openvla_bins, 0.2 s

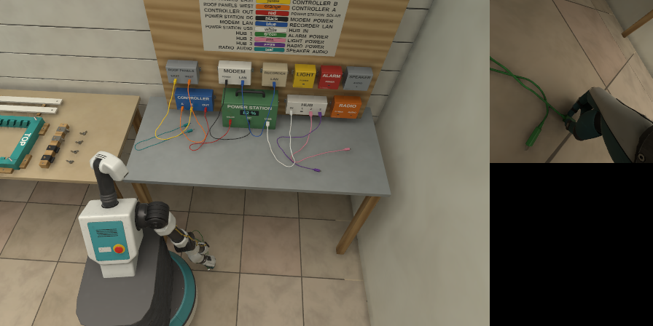R -241 671 2182, -18 70 69, 93 -10 35, 0, tips 15 41 123, 16 61 125, 7 45 65, -10 42 58, -22 41 52. Base. Camera 2168, 1 -60 -80

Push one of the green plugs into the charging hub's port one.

130 120 121 134 129 127 0 128 129 128 128 128 128 128 128 128 128 128 128 128 128 128 128 128 128
